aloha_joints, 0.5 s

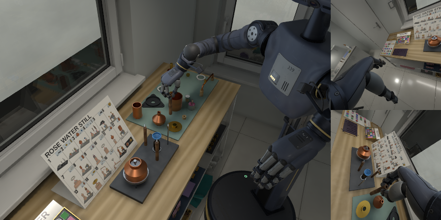R joints 10 56 -13 132 42 -80 34, 448 -281 282, 0 -1 -100, 99 12 0, 5, tips 15 34 124, 24 54 125, 5 56 125, -10 43 56, -22 42 51. L joints 50 78 -10 128 83 -99 40, 410 351 521, 0 0 -100, -100 0 0, 96, tips 15 12 123, 21 -106 124, 4 -106 125, -13 -107 122, -28 -104 102. Torso joints 799. Base. Camera 810 645 1077, -26 -70 -66, -94 33 2
[0.873, 1.364, -0.181, 2.237, 1.443, -1.736, 0.701, 1.00, 0.015, 0.012, 0.123, 0.021, -0.106, 0.124, 0.004, -0.106, 0.125, -0.013, -0.107, 0.122, -0.028, -0.104, 0.102, 0.169, 0.981, -0.229, 2.295, 0.726, -1.399, 0.602, 0.06, 0.015, 0.034, 0.124, 0.024, 0.054, 0.125, 0.005, 0.056, 0.125, -0.010, 0.043, 0.056, -0.022, 0.042, 0.051, 0.799, 0.000, 0.000, 0.000]

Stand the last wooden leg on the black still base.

[0.876, 1.363, -0.181, 2.237, 1.444, -1.739, 0.703, 1.00, 0.015, 0.012, 0.123, 0.021, -0.106, 0.124, 0.004, -0.106, 0.125, -0.013, -0.107, 0.122, -0.028, -0.104, 0.102, 0.432, 0.807, -0.424, 2.236, 0.692, -1.528, 0.559, 0.00, 0.014, 0.045, 0.121, 0.022, 0.047, 0.123, 0.006, 0.051, 0.123, -0.010, 0.043, 0.056, -0.022, 0.042, 0.051, 0.799, 0.000, 0.000, 0.000]
